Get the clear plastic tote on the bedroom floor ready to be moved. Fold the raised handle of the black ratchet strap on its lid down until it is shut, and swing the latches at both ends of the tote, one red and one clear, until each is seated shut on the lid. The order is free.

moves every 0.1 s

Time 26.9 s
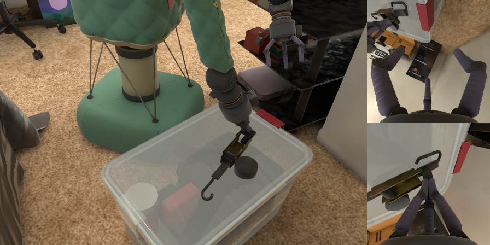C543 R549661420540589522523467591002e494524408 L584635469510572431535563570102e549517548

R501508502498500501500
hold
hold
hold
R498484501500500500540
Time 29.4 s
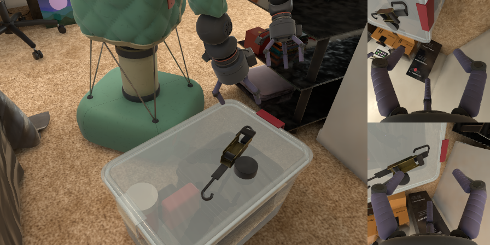C543 R542628418540589521524468592102e486492407 L584635469510572431535563570102e549517548

hold
hold
hold
hold
hold
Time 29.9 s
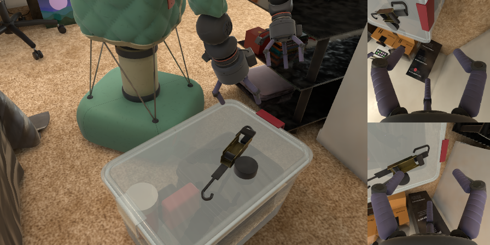C543 R542628418540589521524468592102e486492407 L584635469510572431535563570102e549517548

hold
hold
hold
hold
hold
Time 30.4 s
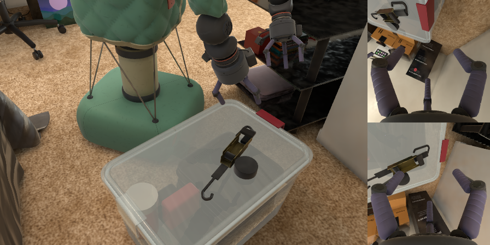C543 R542628418540589521524468592102e486492407 L584635469510572431535563570102e549517548

hold
hold
hold
hold
hold
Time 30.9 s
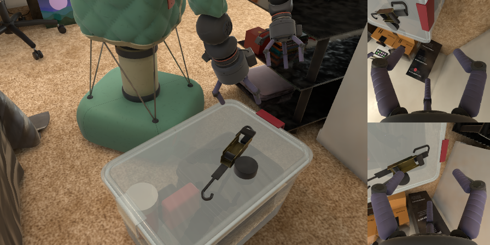C543 R542628418540589521524468592102e486492407 L584635469510572431535563570102e549517548

done
